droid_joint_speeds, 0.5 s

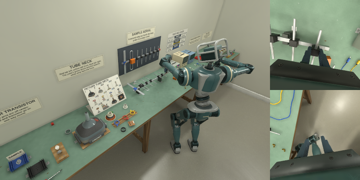R joints 92 80 -86 127 -86 94 -111, 341 -323 185, 0 0 -100, -37 -93 0, 40. L joints 94 23 -108 57 -78 78 -113, 603 194 118, 1 0 -100, 57 -82 0, 25. Torso joints 350. Base. Camera -1095 842 1113, 79 -10 -60, -12 -99 1

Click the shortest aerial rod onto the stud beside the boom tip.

[0.00, 0.00, 0.00, 0.00, 0.00, 0.00, 0.00, 0.63, -0.03, 0.01, -0.01, 0.00, -0.02, -0.05, -0.01, 0.85, 0.000, 0.000, 0.000, 0.000]
